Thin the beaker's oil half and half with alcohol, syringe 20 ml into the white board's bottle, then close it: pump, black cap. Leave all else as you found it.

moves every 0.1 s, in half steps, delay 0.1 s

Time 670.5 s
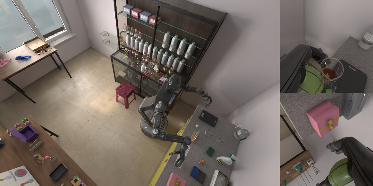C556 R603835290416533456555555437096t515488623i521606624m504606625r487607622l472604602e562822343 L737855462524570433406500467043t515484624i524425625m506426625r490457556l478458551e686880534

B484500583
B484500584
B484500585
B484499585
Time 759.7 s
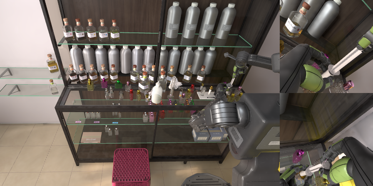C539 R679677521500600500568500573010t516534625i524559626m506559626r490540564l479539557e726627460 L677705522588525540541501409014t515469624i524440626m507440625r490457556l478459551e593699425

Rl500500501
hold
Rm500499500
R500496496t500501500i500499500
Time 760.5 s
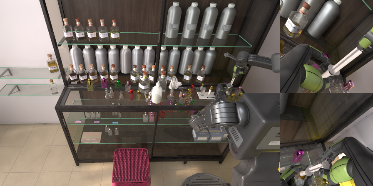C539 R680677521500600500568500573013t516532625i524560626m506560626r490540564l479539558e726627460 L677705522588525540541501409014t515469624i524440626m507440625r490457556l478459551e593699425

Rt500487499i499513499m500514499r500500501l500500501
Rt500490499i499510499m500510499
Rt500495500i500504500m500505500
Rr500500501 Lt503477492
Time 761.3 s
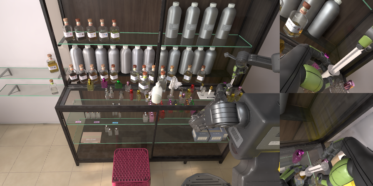C539 R680677521500600500568500573037t515521625i524572625m506572625r490540566l479539559e726627460 L677705522588525540541501409014t515469624i524440626m507440625r490457556l478459551e593699425

R500476496
R500470496
R500468498
R498472498
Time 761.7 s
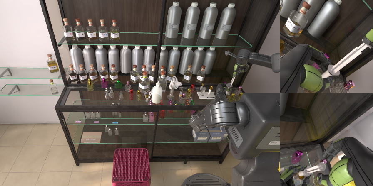C539 R680672521500600500568500573036t515521625i524572625m506572625r490540566l479539559e726624459 L677705522588525540541501409014t515469624i524440626m507440625r490457556l478459551e593699425

R498480498
R498484498
R498482498
R500474496
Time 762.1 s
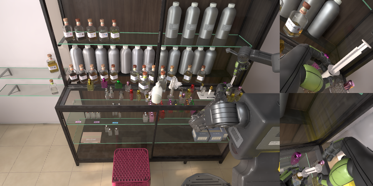C539 R680668521500600500568500573036t515521625i524572625m506572625r490540566l479539559e725623459 L677705522588525540541501409014t515469624i524440626m507440625r490457556l478459551e593699425

R500460496
R498448496e494470496 L498494498
R498440496 L498488498t504476492
R498436498 L500476498
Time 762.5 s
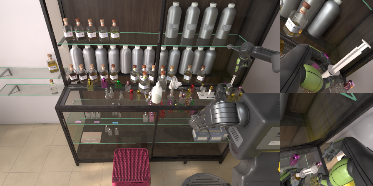C539 R680659521500600500568500573036t515521625i524572625m506572625r490540566l479539559e724617458 L677704522588525540541501409014t515469624i524440626m507440625r490457556l478459551e592699426

R498436498 L500460498
R490444499500496500500t500505500i500495500m500495500 L498448498
R466462502500490500500 L498440496
R444478505500484500500t500505500i500495500 L498438496e484476529
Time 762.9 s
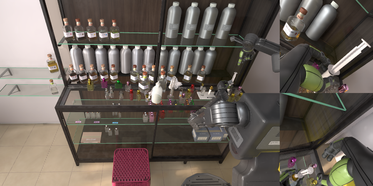C539 R678647521500600500567500575032t515523625i524570625m506570625r490540566l479539559e721612458 L677696522588525540541501409014t515469625i524440626m507440625r490457556l478459551e590696429

R430488508500480500500t500505500i500495500m500495500 L496436498
R424492508500478500500t499505500i500495500m500495500 L484442501500496500500
R424494508500476500500t499505500i500495500e448494505 L462454502500488500500
R426494506502476500500t500505500i500495500m500495500 L442464503500482498500
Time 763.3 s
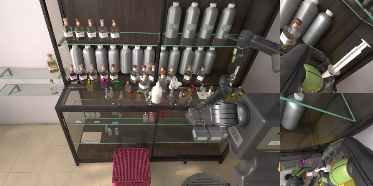C539 R663645524500600499554501584020t515529625i524564625m506564625r490540566l479539559e710611460 L675683523587526542543501410014t515469625i524440626m507440625r490457556l478459551e587693433

R426492506502476500500t500505500i500495500m500495500 L434470504500478498500
R426494508502476500500t500505500i500495500m500495500 L432474506502478498500e482506493
R426494510500478500500t500505500i500495500m500495500 L432478508502478500500e480504493
R428494508500478500500t500505500i500494500m500495500 L432484508502478500500e483506491
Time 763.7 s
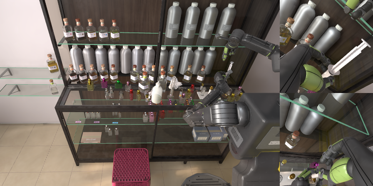C539 R647644526500600500538500592009t515535625i524558626m506558625r490540566l479539559e697611460 L660677525579524556557501418014t515469625i524440626m507440625r490457556l478459551e582694430

R434494506502478502500t500505500i500494500m500495500 L432492506502478498500e485508487
R446496505502482502500t500505500i500495500m500495500 L434500506500478498500
R464496502500488500500i500498500m500498500 L434508506500478500500
R480496501500494500500t500506498i499496499m500497499r500500499 L434512508502478500500
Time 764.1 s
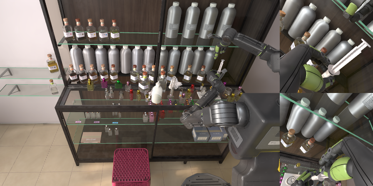C539 R632643528500600500524500597000t515541625i524552626m506552625r490540566l479539559e687611459 L642677527568524570572501430014t515469625i524440626m507440625r490457556l478459551e579697427

Rt501511496i498494498m500495498r500500497l500500498 L438514507502478498500e491510484
R500498498t502517493i498491496m499492496l501500497 L450512505500482498500
Rt501510496i499494497m499495497r500500497l501501497 L466508502500488500500
Rt500503499i500498499m500499499r500500497l501501497 L482502501502492500500
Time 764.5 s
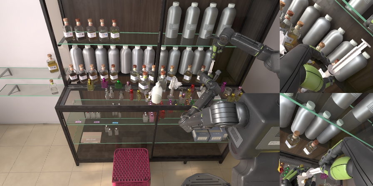C539 R631643529500600500523500597000t515543624i524550625m506550625r490540563l479539557e685611458 L631680529559523578580500439014t515469625i524440626m507440625r490457556l478459551e577699423

Rr500500497
Rm500499500l500500498 L500498498
Rr499501499l500500499
hold
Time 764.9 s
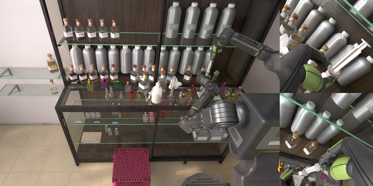C539 R631643529500600500523500597000t515543624i524551625m506551625r491540560l479540554e685611458 L629680529557522579581501442014t515469625i524440626m507440625r490457556l478459551e577699423

hold
hold
R506498496l500500501 L506498498
hold
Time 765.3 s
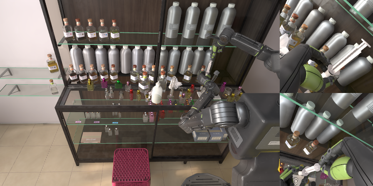C539 R631643529500600500523500597000t515543624i524550625m506551625r490541560l479540554e686611458 L629680529557522579581501441014t515469625i524440626m507440625r490457556l478459551e577699423

hold
hold
hold
R502500494 L502498496
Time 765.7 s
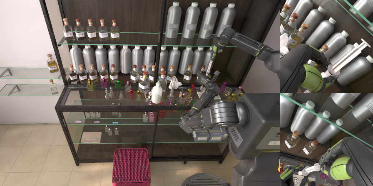C539 R632643529500600500523500597000t515543624i524550625m506551625r490541560l478540555e686611459 L630680529557522579581501441014t515469625i524440626m507440625r490457556l478459551e578699423

R502504492 L502500492498500502500
R503512488 L501504488
R503518484 L501508484
R501522482 L503510480498500502500
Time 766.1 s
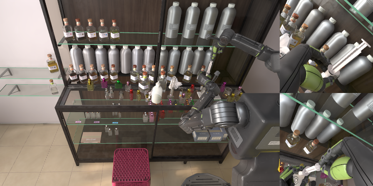C539 R632645527500600500523500597000t515543624i524550625m506551625r490541560l478540555e688613459 L630681528557523579581501441014t515469625i524440626m507440625r490457556l478459551e577700421

R501522480 L503510478
R501522480 L501510480498500502500
R501520484 L501508482
R499514488e508502502 L501504488e494500496
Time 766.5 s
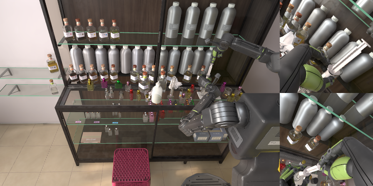C539 R632651523500600500523500597000t515543624i524550625m506551625r490541560l478540555e692615461 L630684524556525579581501441014t515469625i524440626m507440625r490457556l478459551e576702418

R499508490 L502504492
R502502494
hold
hold
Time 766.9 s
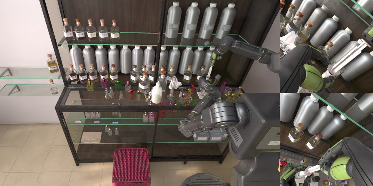C539 R631653522500600500523500597000t515543624i524550625m506551625r490541560l478540555e692615461 L630685522556525579581501441014t515469625i524440626m507440625r490457556l478459551e576702418

hold
L502500498
L502504498
L502508498
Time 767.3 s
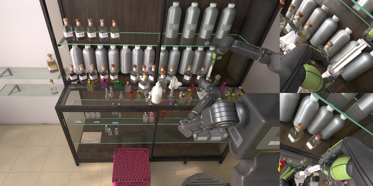C539 R632653522500600500523500597000t515543624i524550625m506551625r490541560l478540555e692615461 L630685522556525579581501441014t515469625i524440626m507440625r490457556l478459551e576702418

L500508498
L500506498
L502506498
L502504498
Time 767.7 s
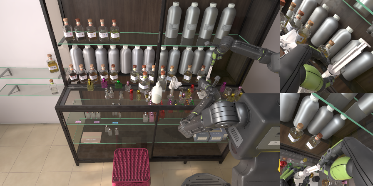C539 R631653522500600500523500597000t515543624i524550625m506551625r490541560l478540555e692615461 L630687522556525579581501441014t515469625i524440626m507440625r490457556l478459551e576702417

hold
hold
hold
R502502498
